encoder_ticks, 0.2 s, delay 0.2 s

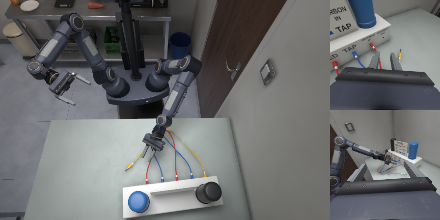R joints 13 -20 -18 104 57 84 90, 344 -265 389, 57 80 -18, 80 -59 -8, 110. L joints -2 40 18 95 35 0 103, 629 -13 116, 65 -55 -52, -68 -73 -8, 31. Torso joints 401. Base. Camera 881 -1 1130, -45 12 -88, 19 98 4
2197,1818,1845,3235,2692,3001,3077,110,2020,2507,2254,3130,2442,2044,3222,31,401,0,0,2048

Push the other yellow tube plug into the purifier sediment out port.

2197,1818,1845,3236,2692,3001,3076,110,1991,2590,2276,3087,2352,2105,3282,31,401,0,0,2048
